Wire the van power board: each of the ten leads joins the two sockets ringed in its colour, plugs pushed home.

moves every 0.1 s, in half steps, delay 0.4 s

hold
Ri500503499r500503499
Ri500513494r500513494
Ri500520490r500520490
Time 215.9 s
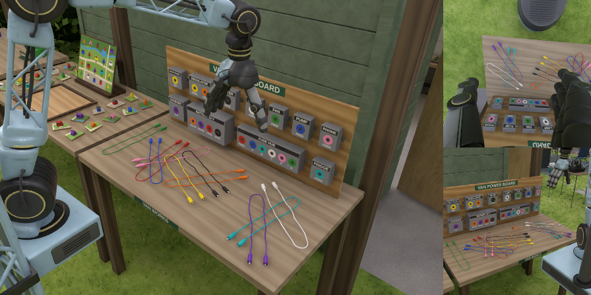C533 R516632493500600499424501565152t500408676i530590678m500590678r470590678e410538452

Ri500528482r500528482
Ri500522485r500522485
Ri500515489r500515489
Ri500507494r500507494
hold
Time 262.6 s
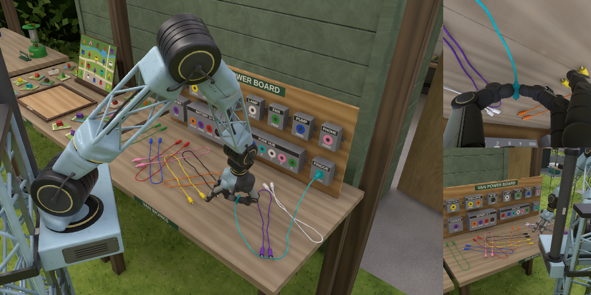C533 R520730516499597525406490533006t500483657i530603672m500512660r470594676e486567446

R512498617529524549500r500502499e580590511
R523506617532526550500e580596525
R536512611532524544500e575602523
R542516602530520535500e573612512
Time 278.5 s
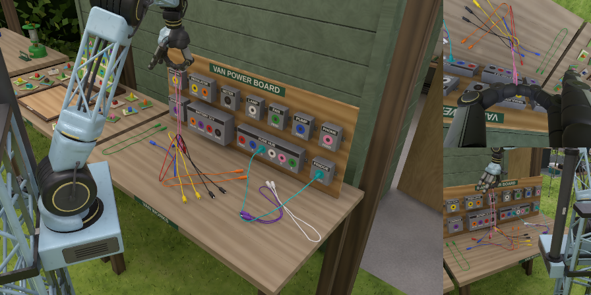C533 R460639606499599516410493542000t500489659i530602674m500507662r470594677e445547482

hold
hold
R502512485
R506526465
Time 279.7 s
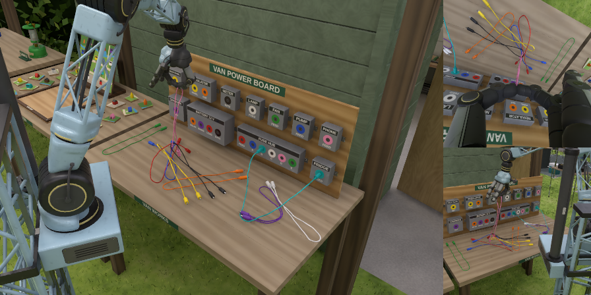C533 R463654588499599516410493542000t500489659i530603674m500507662r470593677e441543473

R508600444
R508604449
R508606455
R506606459
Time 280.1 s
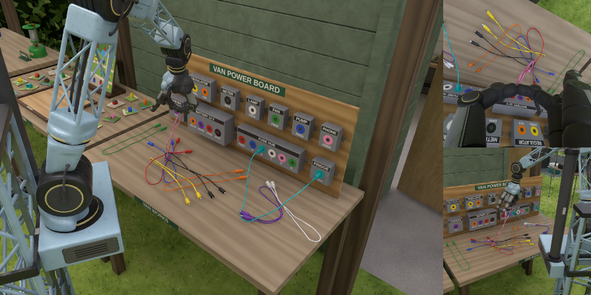C533 R465672571499599516410492542000t500489659i530603674m500507662r470594676e439541467

R505606455
R507600448
R510582431
R512560418
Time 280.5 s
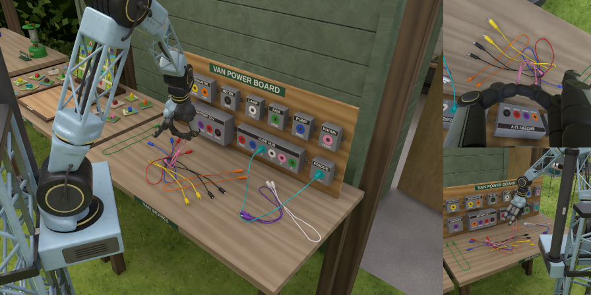C533 R467695561499599516409492542000t500489659i530602674m500507662r470594676e447544469

R514534417
R511514425
R508504444t500521484m500466472
R506498462t500519486i500505497m500470476r500498501
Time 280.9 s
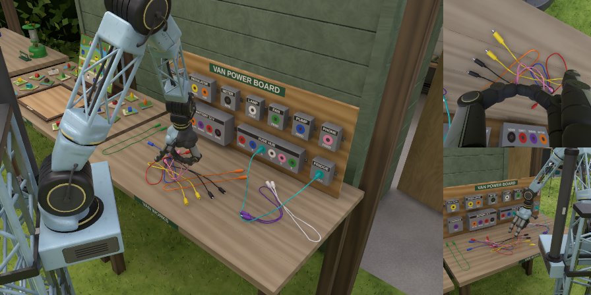C533 R469715549499599516409492542000t500489659i530602674m500507662r470594676e456550474

R502486493t500516489i500502498m500474481r500494503
R496468522t500513491i500503498m500479485
R492448548t500512492i500503498m500480486r500499501
R491434562i500506496r500503499
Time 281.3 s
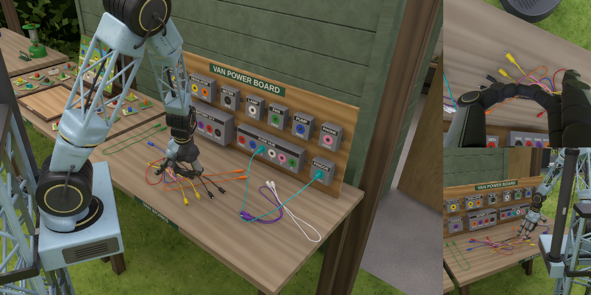C533 R471718534499599516409492541000t500489659i530602674m500507662r470594676e457549468

R491426570t500513491i500507496m500478484r500504498
R489422575t500516489m500475481r500503498
R487422574t500518487i500506496m500472478r500502499
R488422573500500500500t500520485m500469474r500502499
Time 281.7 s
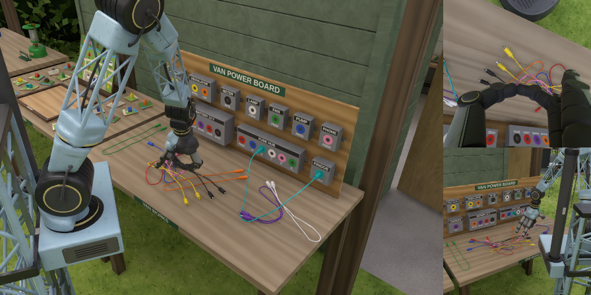C533 R470710540499599516409493542000t500489659i530601675m500507662r470590678e453547465

R489422575t500522483m500466471
R489424577t500524482m500464468
R488426579
R488426579
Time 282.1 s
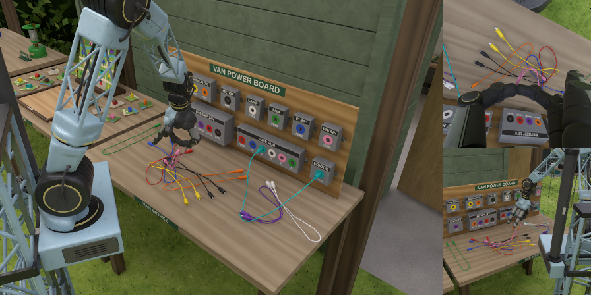C533 R468693556499599516409493542000t500489659i530605672m500507662r470593677e447544465

R488426579m500463467
R488428579t500522482m500465469
R489428577t500519485i500504498m500468474r500498501
R489424575t500521484m500467472r500499501
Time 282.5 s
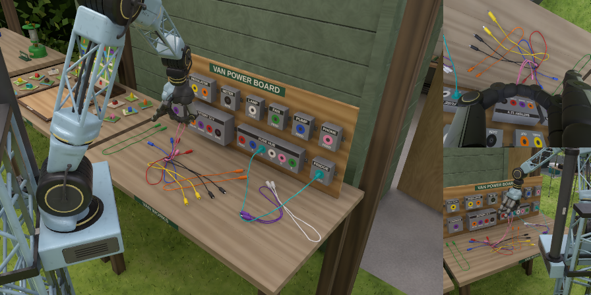C533 R465677572500599515409493542000t500490659i530603673m500507662r470594676e443543468

R490418563t500523482i500504497m500464469
R492414548m500463467r500501500
R496410531i500500499
R498410518i500496502
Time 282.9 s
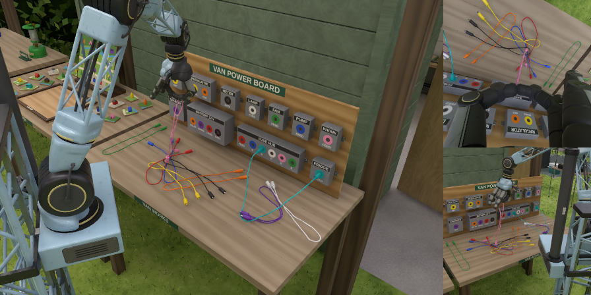C533 R463661589500599515410493542000t500489659i530604673m500507662r470594676e444544473

R497420508i500494503
R499434501i500493504
R500450500
R501464501i500496502
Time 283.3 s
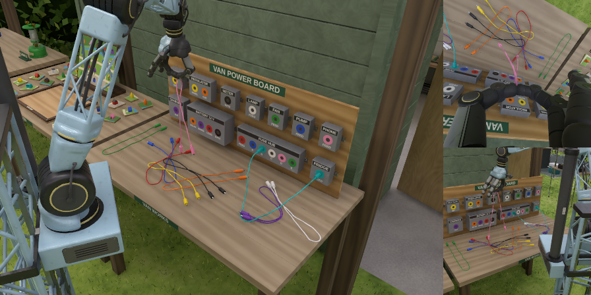C533 R462642598500599515410493542000t500490659i530606671m500507662r470594677e443545477

R500484500
R500496500
Ri500498500
hold
